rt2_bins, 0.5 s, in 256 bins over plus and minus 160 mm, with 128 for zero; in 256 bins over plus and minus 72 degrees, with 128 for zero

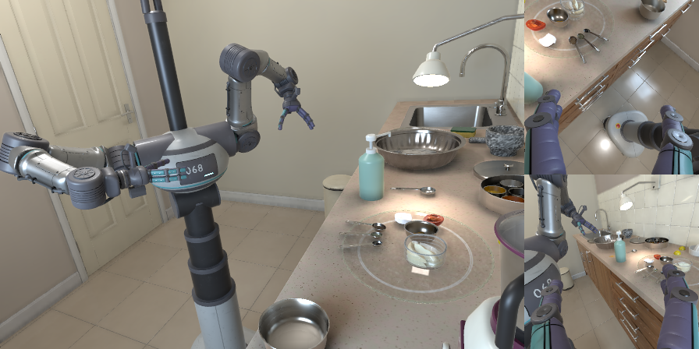R 293 -94 275, -15 99 -7, 99 14 -4, 83, tips 0 -50 96, 8 49 97, -8 49 97. L 132 312 249, 64 -25 -73, -24 -96 12, 83, tips 0 50 96, 8 -49 97, -8 -49 97. Camera 1018 -223 509, -85 39 -36, 45 88 -12

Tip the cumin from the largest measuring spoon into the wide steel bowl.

0 128 127 98 128 128 128 0 128 128 128 128 128 128 128 128 128 128 128 97 128 128 128 0 128 128 128 128 128 128 128 128 128
